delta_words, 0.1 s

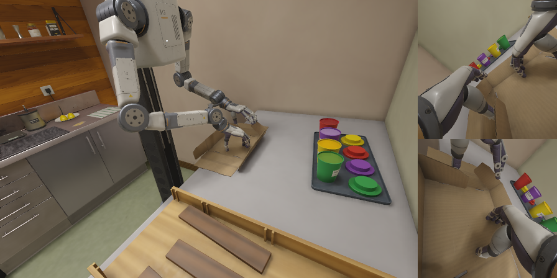R 74 496 805, 1 100 1, 96 -1 29, 79, tips 14 0 124, 21 90 125, 3 96 125, -12 94 122, -28 95 107. L 138 443 933, 34 90 -28, -69 44 57, 96, tips 15 11 123, 21 -104 125, 4 -106 126, -13 -107 122, -28 -104 102. Base. Camera 512, -6 48 88, 99 13 0

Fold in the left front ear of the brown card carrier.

R left 7 down 21 near 4 tipleft 1 close 1t501503501i500503500m500497500r500501500l500500500 L left 25 down 11 near 21 tipaway 3 cw 2 tipleft 4t501500500i500498500m500500500r500500500l500500500 B500500500
